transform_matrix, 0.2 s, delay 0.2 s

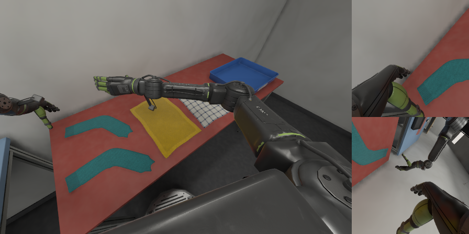R 612 106 291, 95 29 -12, -29 96 1, 96, tips 15 -12 123, 21 106 124, 4 106 125, -13 107 122, -28 104 102. L 625 449 142, -2 1 -100, -100 -6 2, 96, tips 15 12 123, 21 -106 124, 4 -106 125, -13 -107 122, -28 -104 102. Base. Camera 97 -20 609, 59 -19 -78, -30 -96 0
right matrix: -0.122 -0.292 0.948 0.612 -0.027 0.956 0.291 0.106 -0.992 0.010 -0.125 0.291; gripper: 0.096; thumb: 0.015 -0.012 0.123; index: 0.021 0.106 0.124; middle: 0.004 0.106 0.125; ring: -0.013 0.107 0.122; little: -0.028 0.104 0.102
left matrix: 0.062 -0.998 -0.016 0.625 -0.998 -0.063 0.005 0.449 -0.006 0.016 -1.000 0.142; gripper: 0.096; thumb: 0.015 0.012 0.123; index: 0.021 -0.106 0.124; middle: 0.004 -0.106 0.125; ring: -0.013 -0.107 0.122; little: -0.028 -0.104 0.102
base: 0.000 0.000 0.000

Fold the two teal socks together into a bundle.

right matrix: -0.731 0.230 0.642 0.612 0.351 0.934 0.066 0.129 -0.584 0.274 -0.764 0.206
left matrix: 0.063 -0.998 -0.016 0.625 -0.998 -0.063 0.006 0.449 -0.007 0.016 -1.000 0.142
